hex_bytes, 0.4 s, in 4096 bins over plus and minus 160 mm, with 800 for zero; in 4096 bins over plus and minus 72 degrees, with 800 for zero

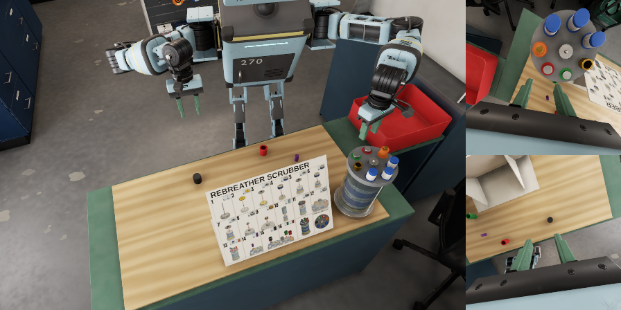R -180 717 768, 6 97 -25, -98 0 -22, 44. L 410 754 682, 3 100 -6, -85 0 -53, 42. Base. Camera 1084, -4 78 62, 100 5 0

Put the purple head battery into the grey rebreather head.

7FE7FE8048008008009AA42C956B1E7D389C9979D6800800800
